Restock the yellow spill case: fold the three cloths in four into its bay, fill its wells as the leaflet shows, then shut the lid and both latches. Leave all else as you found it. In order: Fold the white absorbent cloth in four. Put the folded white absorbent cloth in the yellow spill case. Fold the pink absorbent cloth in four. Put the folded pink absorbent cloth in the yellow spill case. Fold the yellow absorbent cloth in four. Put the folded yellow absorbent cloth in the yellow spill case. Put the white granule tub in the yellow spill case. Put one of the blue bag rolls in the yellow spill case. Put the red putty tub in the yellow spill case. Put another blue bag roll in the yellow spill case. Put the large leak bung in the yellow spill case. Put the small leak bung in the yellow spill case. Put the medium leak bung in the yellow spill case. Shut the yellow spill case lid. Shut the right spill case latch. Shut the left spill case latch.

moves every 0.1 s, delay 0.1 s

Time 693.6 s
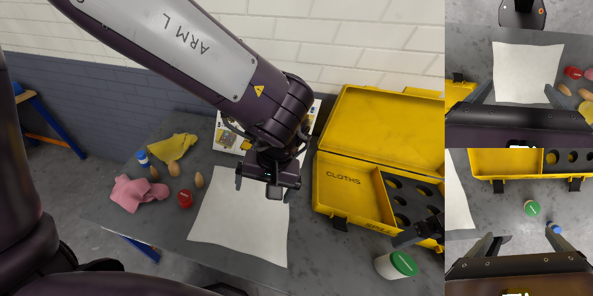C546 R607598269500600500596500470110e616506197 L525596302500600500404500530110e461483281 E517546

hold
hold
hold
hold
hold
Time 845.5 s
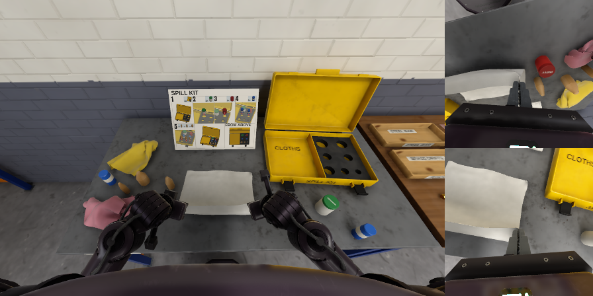C552 R533643302499592540596490527002e592609214 L459644301500592539404490525002e417610203 E500552

hold
L500499498
R500499498500500499500
Le503502501
Le509504500
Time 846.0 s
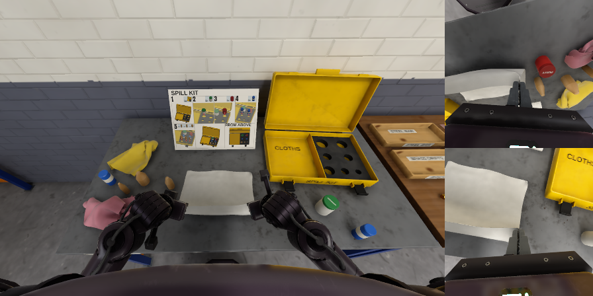C552 R533643302499592540596489527002e593609215 L459643301500592539404490525002e417610202 E500552

Le513505499
Le514505500
Le515505501
Le518506502
Re495502496
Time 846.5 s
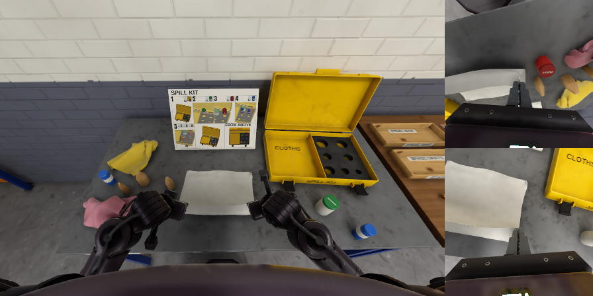C552 R533643302499592540596489527002e593609215 L459643301500592539404489525002e424612202 E500552

R500500500
Re490504494
Re487504493
R500499500 L499500501
R500501509498502501500e470513497 L499501509497498500500
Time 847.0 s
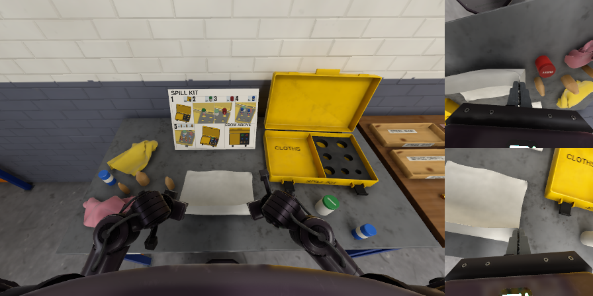C552 R533643302499592540596489527002e588611212 L459644301500592539404490525002e426613202 E500552

R501502518495504501500e451520501 L500502517495496499500
R501504521493505501500e452518510 L501504521494495499500
R500505522494505501500 L500505522494495499500
R500506522494505501500 L500506522494495499500
R501506521494505501500 L500507521494495498500
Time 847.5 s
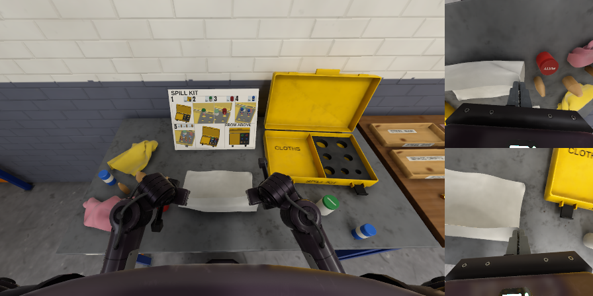C552 R533646312500595530598494520002e565619218 L459646311500596529402494518002e445619215 E500552

R500507521494505502500 L500507521494496498500
R500508521494504502500 L501508521494496499500e516504533
R501510522495504501500 L501509523495495500500e509502534
R500512524495505500500e488501530 L500511525495495500500e501501533
R501514525495505500500e490499532 L500514526495496499500
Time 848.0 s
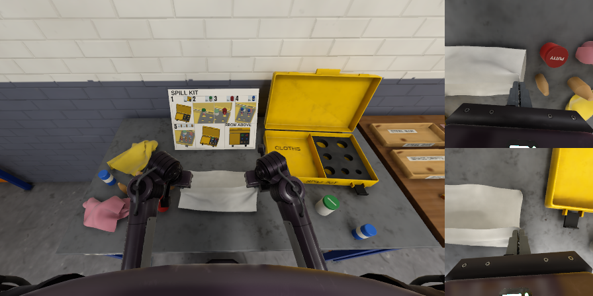C552 R533651325499598519599498512002e555621232 L460651324500598518401498510002e452621232 E500552

R500516526495504500500e493498531 L500517527495496499500
R500517525496504500500 L500517526496495500500
R500518523496504500500 L500517524496495500500
R501517519495504501500 L500517520495496500500
R500512512496504501500 L500512513496497500500
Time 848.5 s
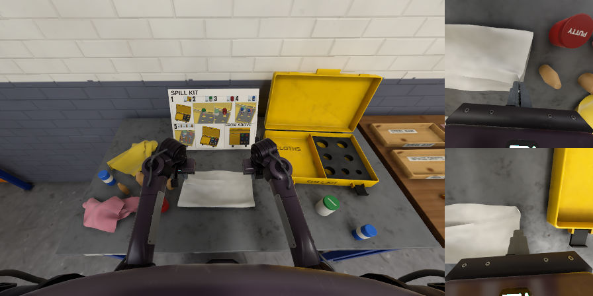C552 R533661339501600509600499504000e552619248 L460661338499600508400499502002e449619249 E500552

R500504504 L500504505
hold
hold
hold
hold
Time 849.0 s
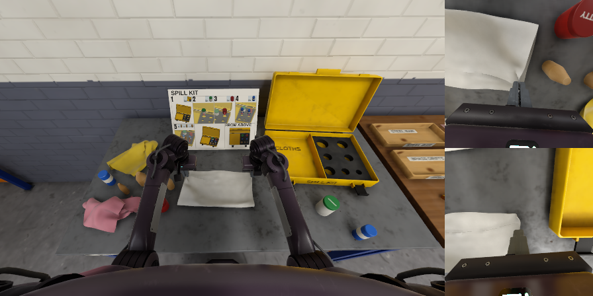C552 R533663341500600506600500502000e552619250 L460663341499600505400499500002e449619251 E500552

hold
hold
hold
R500499498 L500503505499500500500
L500508512498500500500
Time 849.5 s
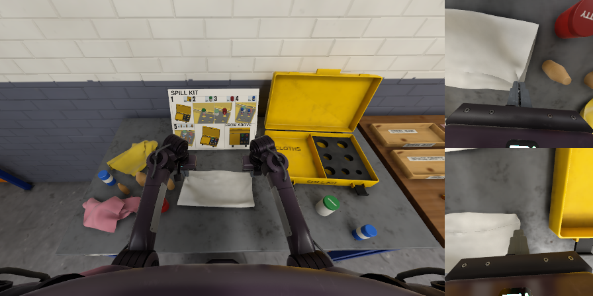C552 R533663341500600506600500502000e552619249 L460663341499600505400499500002e448618252 E500552

L500509514498499500500
L501508512498499499500
L501507508498500499500
L501507506498500500500
L500508504
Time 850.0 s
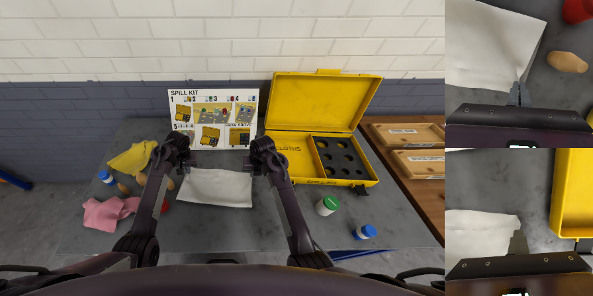C552 R533663341500600506600500502000e552619249 L460668348500600500400500499002e447615260 E500552

L499508503
L499506502
L500504501501500500528
L501502500
hold
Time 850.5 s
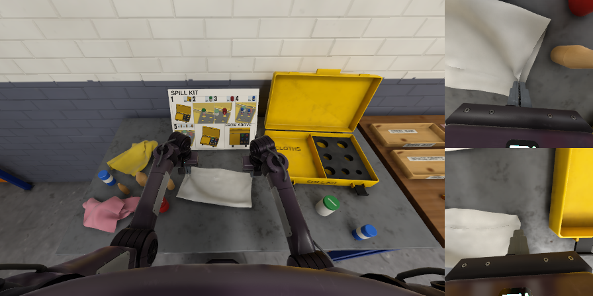C552 R533663341500600506600500502000e552619249 L460672350500600500400500499002e446615261 E500552

L500499499
hold
hold
R500499499500500500507 L500498499
R500499499502500500500 L500495499
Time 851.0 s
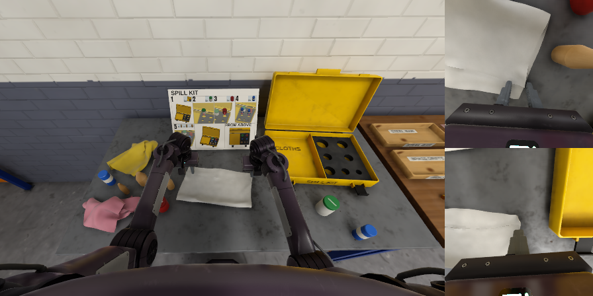C552 R533663341500600506600500502000e552619249 L460672350500600500400500499030e446615261 E500552

R500499498504500499510 L501490499
R500498497504500498500 L501487499
R500498496504500498515 L500486498500501500500
R500497496504500499500 L500487499501505500500
R499497495504500499505 L500490500502510500503
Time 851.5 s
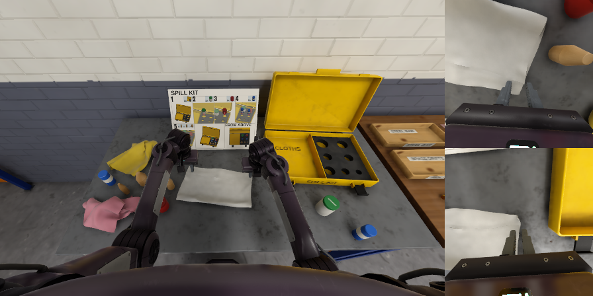C552 R533662340503599513600497501015e556620246 L460667350500600501400500501030e448615261 E500552

R499496494504500499500 L500491500503512500500
R499496492504500499505 L501491500504512500504
R499496491504500498500 L501491500504512500500
R498496491504499498505 L501492499503512500500
R498495491504499499500 L502492499503512500500
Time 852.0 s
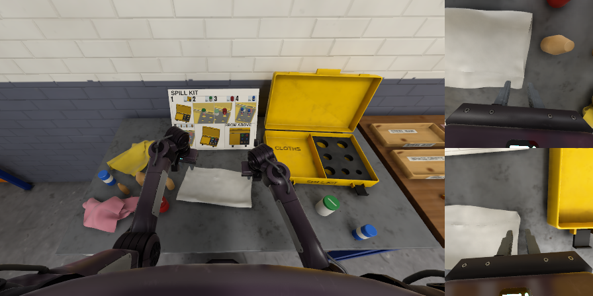C552 R532660336505598521600494501030e562620241 L460662351501600507403499523034e448616259 E500552

R498495490504500499505 L502493499503512500500
R498494490505500499500 L501493500503512500500
R498494489504500499505 L501493500504512500504e501498504
R498494488504500499500 L502494499504512500500e501499503
R498495489504500499500 L502495499503512500505
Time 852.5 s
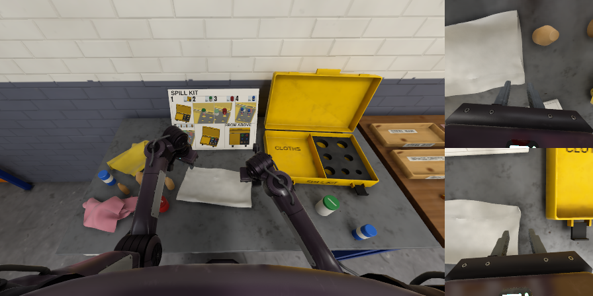C552 R531658331507596528600492501040e570620236 L461658351503599513411497545034e449616259 E500552

R499497493502500499500 L503496499503513500500
L503496499503512500506
L503497499503512500500
L502498500503511500500
L501499499502507500500
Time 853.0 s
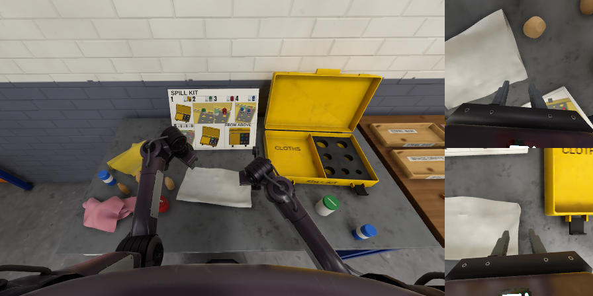C552 R531657329508595531600491501040e572619236 L463657351506598518424493564040e450616258 E500552

hold
hold
hold
R485500502499501501510 L497498500500507501500
R472501504497501501500 L495497500500513501500
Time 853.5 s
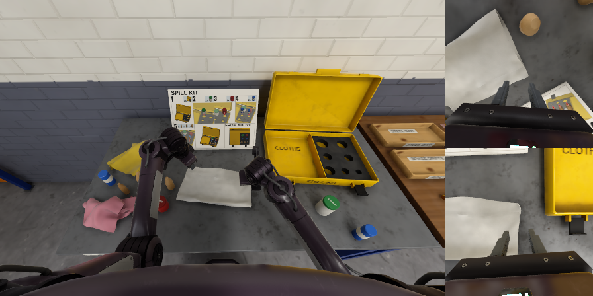C552 R528657330508595530600492501040e571619238 L462656351507598518429492570040e450616259 E500552

R479500503498501501500 L496498500500509501500
Le499500500
R499499498500500500510
R491500500499501501500 L499497498500505501500
R478502504497502502510 L495497500500512502500e502497504
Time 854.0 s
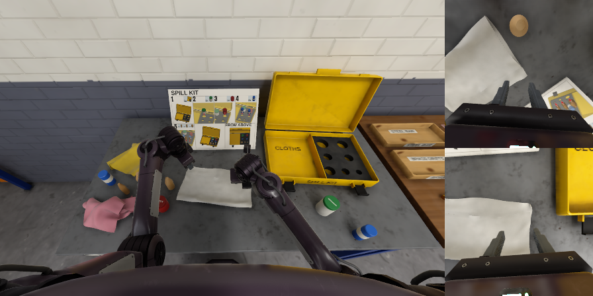C552 R521657331507596528600493499060e567620242 L461656351508598517438491578040e451616259 E500552

R470504506496502502500 L493498501499515502500e503497505
R470504505496501502510 L492498501499516502500
R473504504496502502500 L493497500500516502500
R476505503496502502510 L494496499500516502500
R479506502497502502500 L494496499499516502500
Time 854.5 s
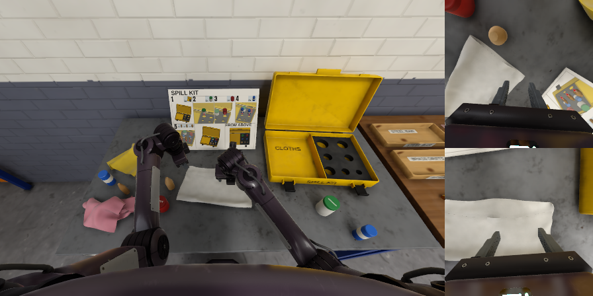C552 R506660334504598519600496496090e556619250 L458655352509599514464490593040e454614262 E500552

R481506502497502502510 L494497500499516503500
R483506502496502502500 L494497500500516503500
R486506502496502502500 L493497500500515502500
R492504501498501502500 L496497499499510501500
L499498499
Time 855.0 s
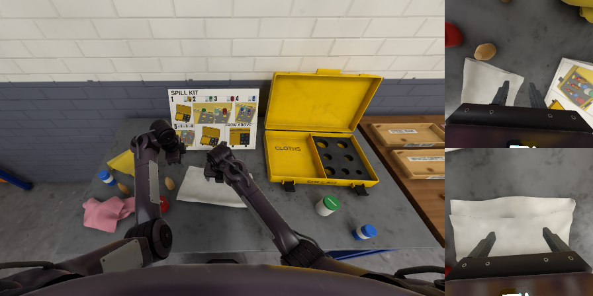C552 R498664335502599513600499493100e549617254 L454654352509599510491491599040e456612266 E500552

hold
R501499498
R499501499499500500510e495497507 L500498499500503501500
R496504500498501501500e491496509 L497498499500509501500
R494507501497502502500e491497507 L494497500500514502500e498498505
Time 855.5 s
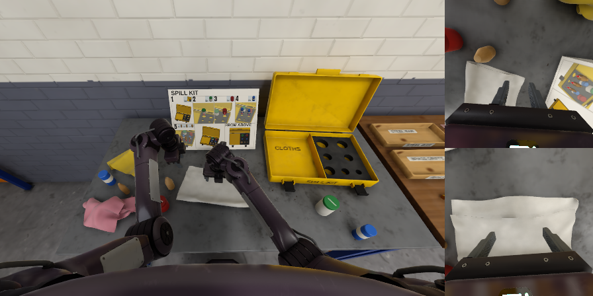C552 R497665335501599512600500492100e547617255 L453654352508599509498491600040e456611267 E500552

R494510501 L493497500500516502500e497498505
R495512500 L493496500500516502500e496497506
R497514500 L494496499499516502500e496497506
R499514500 L494497500499516503500e496497507
R499511501 L494497500500516503500e495497507
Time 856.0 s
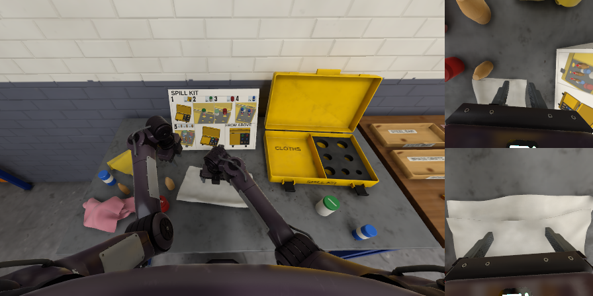C552 R494672336500600510600501491110e546616257 L450652353506600506529493595040e456610269 E500552

R499507501 L495497500500513502500e495498505
R500502502 L497498499
R500502503 L499499499500502500500
R501502505
R502501506 L501499499
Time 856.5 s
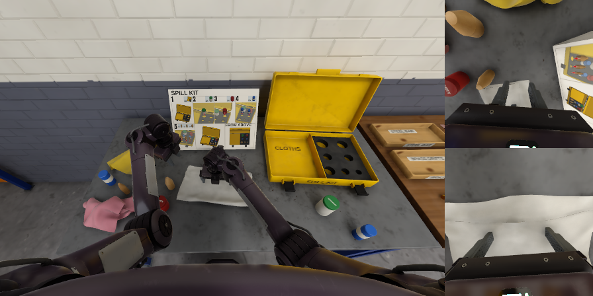C552 R494673338501600510600500491110e546615260 L448652353506600505541493591040e455609270 E500552

R502501506
R501501507
R501501507
R502501506
R502501505
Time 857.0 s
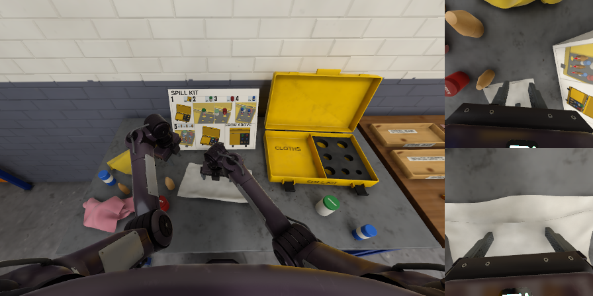C552 R494673342501600510600500491110e545613263 L448652353505600505541493591040e455609270 E500552

R501501504
R501501503
R501499501
R501494500
R501488498
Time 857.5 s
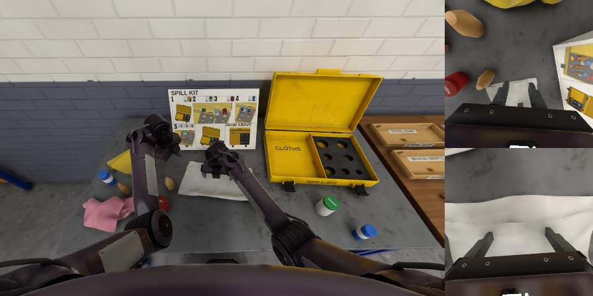C552 R494672344500600510600501491110e544613263 L448652353505600505541493591040e455609270 E500552

R501483497
R501482496501500500490
R501484496502500500500
R502487494503500500480
R502488490504500500500
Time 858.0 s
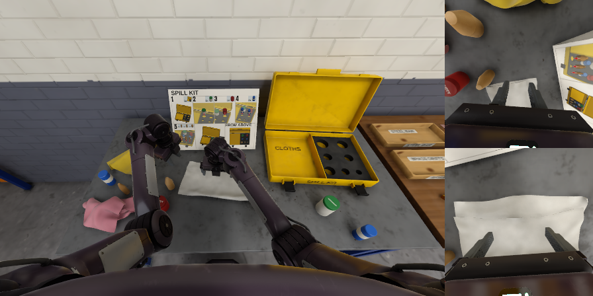C552 R495664342500599513600501491110e545614260 L448652353505600505541493591040e456609270 E500552

R503489486504500500470
R504489482504500500500
R505490480504500500483
R505492477504500500500
R505493475504500500490
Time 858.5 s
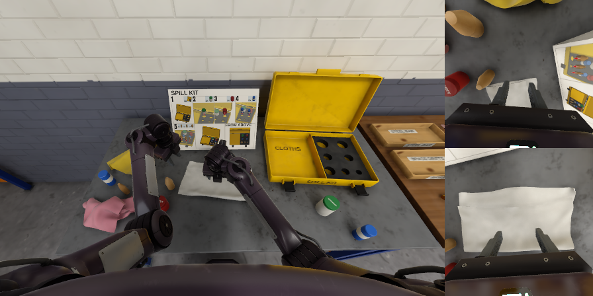C552 R497659333500598521600502491070e552618251 L448652353505600505541493591040e455609270 E500552

R506493472503500500500
R505495475503500500500e511503485
R503498486e504501494
Re499500500
hold
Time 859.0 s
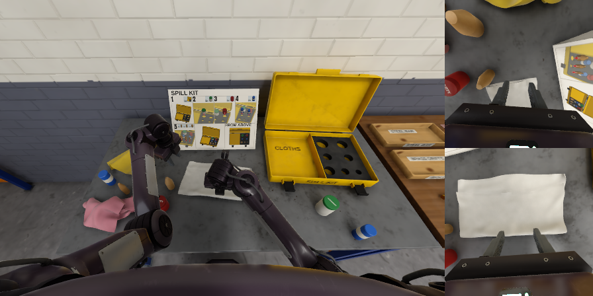C552 R498657324500597525600502491060e557620245 L448652353505600505541493591040e455609270 E500552

hold
hold
hold
L501498498
hold
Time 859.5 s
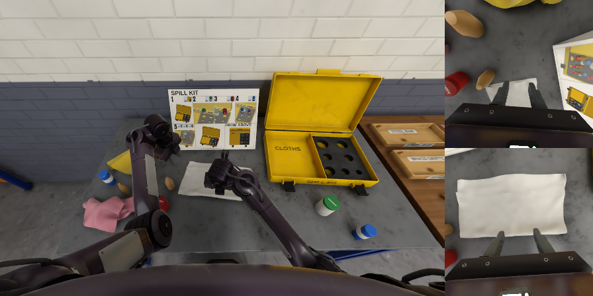C552 R498657324500597525600502492060e557620245 L448652353505600505541493591040e455609270 E500552

L501499499
hold
hold
R510499504499500500496 L502500499500506501497
R519499509498500500492 L504502499500513502496
R521499510497501500500 L505502499500516502500
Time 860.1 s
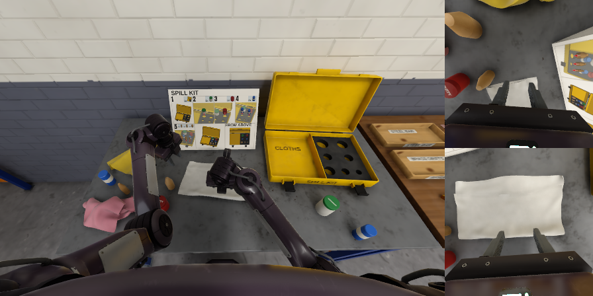C552 R502657326500597523600502491060e556620244 L449652353504600504549494587040e455609271 E500552

R520499510497501500488 L504503499500516502500e495501501
R519500510498500500500 L504503498500515502500e494501500
R518500510498500500496 L504503498500515502496e494500501
R517499510498501500500 L505503499500516502500e494499502
R517499511498501500496 L506505499500516502500e493500502
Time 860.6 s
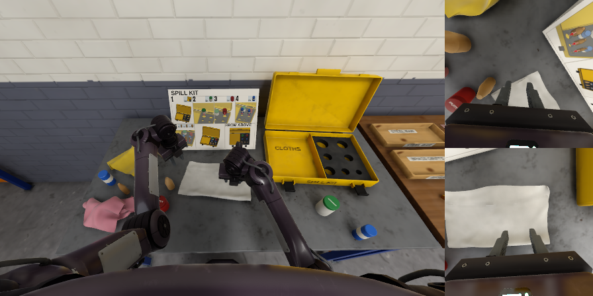C552 R512657332500598518599502490044e552620244 L451654353501600503573497568032e453609270 E500552

R516499511497501500500 L506505499500515501500
R516499511497500500500 L505504499500515501500
R514500510497500500500 L505504499500516501500
R513502510497500500495 L506505499500517501497e493499502
R513503510497500499500 L507505499499517500500e493499503
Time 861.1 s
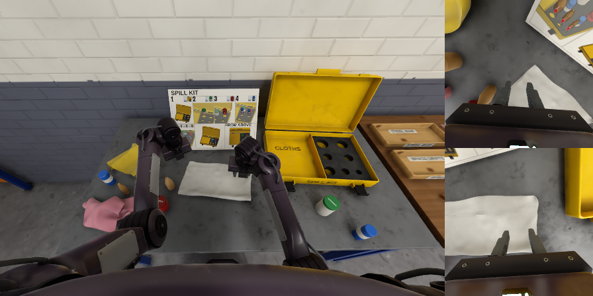C552 R521657338499599512599502489035e548619249 L454658353500600502591499542032e451609271 E500552

R513504510496500499500 L507506499499517500500e493498504
R513506511496500500500 L507506500500517500500
R512508511497500500495 L506507499500517500500
R511509510497500500500 L507507499499517500500
R511509510496500500500 L507508499499517500500
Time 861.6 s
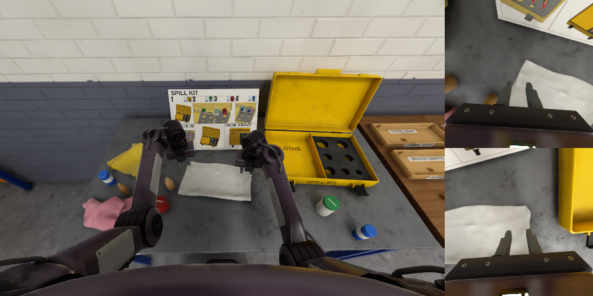C552 R527662345500600505599501490030e548616256 L458662353500600501599500511029e448608273 E500552

R510510510496500500500 L507507500500517500500e491497505
R508509509497500500500 L507507500500515500500e494499503
R505505505 L505504499500509500500e496498503
R502501501500500500497 L501500498500503500500
hold
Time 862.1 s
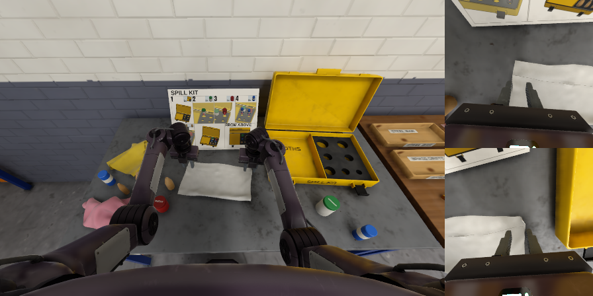C552 R531665349500600500599500490030e549614262 L460665354500600500599500489029e446608274 E500552

R500499498500500500497
L501499499
hold
hold
hold
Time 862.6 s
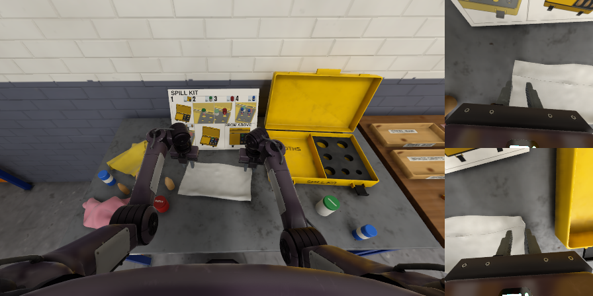C552 R531665349500600500599500490027e549614262 L461665354500600500599500489029e446608274 E500552

L500504499
L500509499500501500500
L500510499500502500500
L500509499
L500508499500501500500
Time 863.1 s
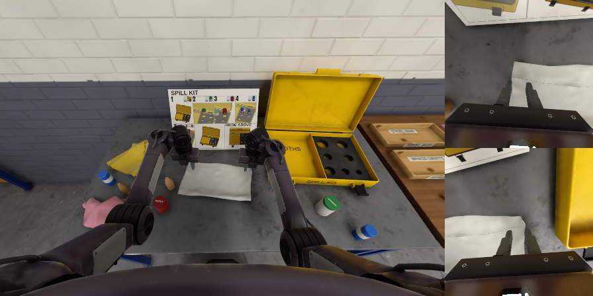C552 R531665349500600500599500490027e549614262 L461670354500600500599500487029e442607274 E500552

L499507499500501500500
L500505499
L500503499
L500503499
L500502499
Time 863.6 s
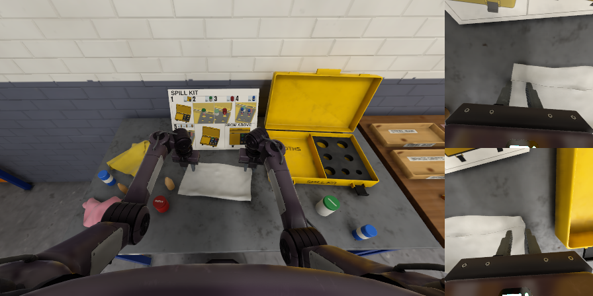C552 R531665349500600500599500490027e549614262 L460673354500600500599500486029e440607275 E500552

hold
L500501498
hold
hold
L500501498500500500490
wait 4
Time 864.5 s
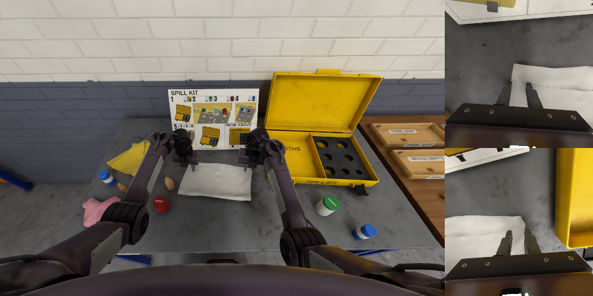C552 R531665349500600500599500490027e549614262 L460673354500600500599500486019e440607275 E500552

L500501498500500500497
hold
hold
L501501498500500500492
hold
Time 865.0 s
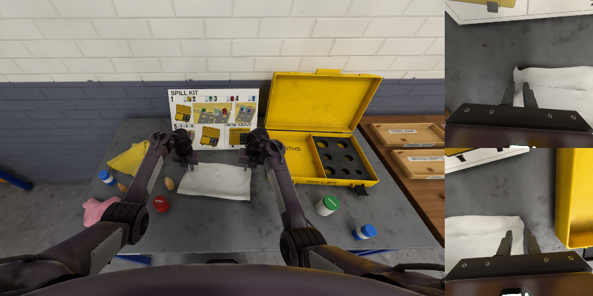C552 R531665349500600500599500490027e549614262 L460673354500600500599500486008e440607275 E500552

L500501498
hold
L500501498500500500495
hold
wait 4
L503500497
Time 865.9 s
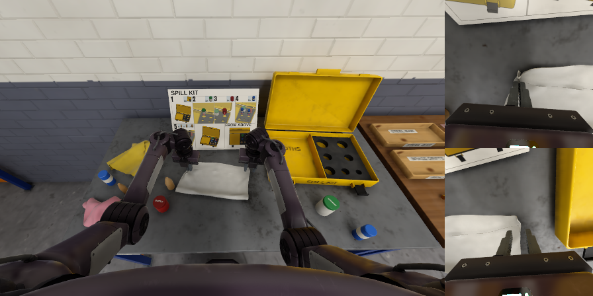C552 R531665349500600500599500490027e549614262 L460673354500600500599500486002e440607275 E500552

L505499497
L506498497
L506497497
L506496498
L506496498
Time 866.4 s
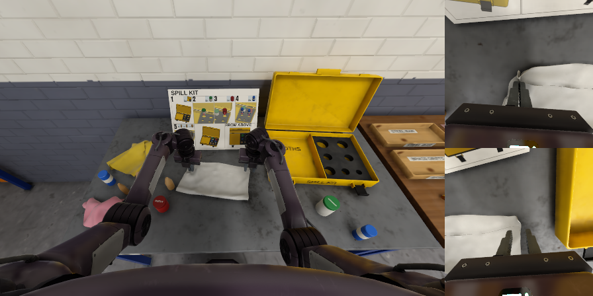C552 R531665349500600500599500490027e549614262 L463673354500600500599500486002e441607275 E500552

hold
L501498498
hold
hold
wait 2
L500494498
